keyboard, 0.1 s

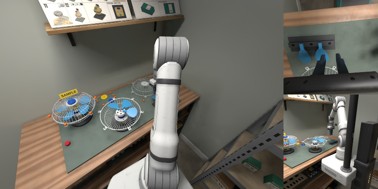R 115 547 636, 2 100 -4, -81 -1 -58, 26. Base. Camera 707, 0 67 74, 100 0 0

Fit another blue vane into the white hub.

> d12 f17 w6 e1
